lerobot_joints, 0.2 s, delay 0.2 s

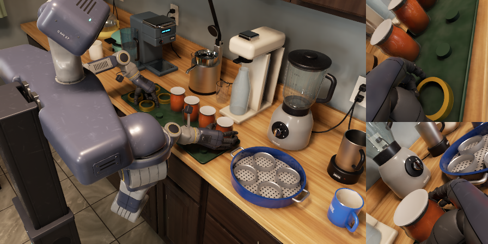R joints -74 26 46 78 -87 -56 151, 587 -10 62, 92 24 -31, 25 -97 0, 85, tips 15 -4 124, 20 95 127, 4 98 125, -12 98 122, -28 103 102. L joints 78 67 -83 77 96 -70 -58, 483 383 22, 0 1 -100, -64 77 1, 61, tips 15 5 124, 15 -99 125, 6 -44 74, -10 -40 66, -21 -39 59. Torso joints 630. Base. Camera -192 -668 841, 52 61 -60, 77 -64 2
{"right_j1.pos": -74.2, "right_j2.pos": 26.4, "right_j3.pos": 46.3, "right_j4.pos": 78.0, "right_j5.pos": -86.7, "right_j6.pos": -56.3, "right_j7.pos": 151.0, "right_grip.pos": 89, "right_thumb_x.pos": 14.9, "right_thumb_y.pos": -3.7, "right_thumb_z.pos": 124.4, "right_index_x.pos": 20.5, "right_index_y.pos": 95.0, "right_index_z.pos": 127.3, "right_middle_x.pos": 3.9, "right_middle_y.pos": 97.7, "right_middle_z.pos": 125.1, "right_ring_x.pos": -12.1, "right_ring_y.pos": 97.8, "right_ring_z.pos": 121.9, "right_little_x.pos": -27.6, "right_little_y.pos": 103.4, "right_little_z.pos": 102.4, "left_j1.pos": 77.8, "left_j2.pos": 66.9, "left_j3.pos": -82.9, "left_j4.pos": 77.3, "left_j5.pos": 96.0, "left_j6.pos": -69.5, "left_j7.pos": -57.9, "left_grip.pos": 64, "left_thumb_x.pos": 15.0, "left_thumb_y.pos": 4.8, "left_thumb_z.pos": 124.2, "left_index_x.pos": 15.3, "left_index_y.pos": -98.6, "left_index_z.pos": 124.9, "left_middle_x.pos": 5.9, "left_middle_y.pos": -43.9, "left_middle_z.pos": 73.8, "left_ring_x.pos": -9.8, "left_ring_y.pos": -39.9, "left_ring_z.pos": 65.8, "left_little_x.pos": -21.0, "left_little_y.pos": -39.2, "left_little_z.pos": 59.3, "t1.pos": 630.1, "forward.pos": 0.0, "left.pos": 0.0, "turn_left.pos": 0.0}

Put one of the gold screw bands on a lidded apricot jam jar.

{"right_j1.pos": -73.7, "right_j2.pos": 27.0, "right_j3.pos": 46.4, "right_j4.pos": 77.3, "right_j5.pos": -87.1, "right_j6.pos": -55.8, "right_j7.pos": 151.1, "right_grip.pos": 91, "right_thumb_x.pos": 14.9, "right_thumb_y.pos": -4.3, "right_thumb_z.pos": 124.5, "right_index_x.pos": 20.6, "right_index_y.pos": 98.2, "right_index_z.pos": 125.1, "right_middle_x.pos": 3.9, "right_middle_y.pos": 97.7, "right_middle_z.pos": 125.6, "right_ring_x.pos": -12.1, "right_ring_y.pos": 97.5, "right_ring_z.pos": 121.9, "right_little_x.pos": -27.7, "right_little_y.pos": 100.7, "right_little_z.pos": 104.2, "left_j1.pos": 77.8, "left_j2.pos": 67.0, "left_j3.pos": -82.8, "left_j4.pos": 77.4, "left_j5.pos": 96.1, "left_j6.pos": -69.6, "left_j7.pos": -57.8, "left_grip.pos": 63, "left_thumb_x.pos": 15.1, "left_thumb_y.pos": 4.1, "left_thumb_z.pos": 124.2, "left_index_x.pos": 15.3, "left_index_y.pos": -98.5, "left_index_z.pos": 125.0, "left_middle_x.pos": 6.0, "left_middle_y.pos": -44.0, "left_middle_z.pos": 73.3, "left_ring_x.pos": -9.9, "left_ring_y.pos": -40.0, "left_ring_z.pos": 65.1, "left_little_x.pos": -21.6, "left_little_y.pos": -39.2, "left_little_z.pos": 59.4, "t1.pos": 629.5, "forward.pos": 0.0, "left.pos": 0.1, "turn_left.pos": 0.0}
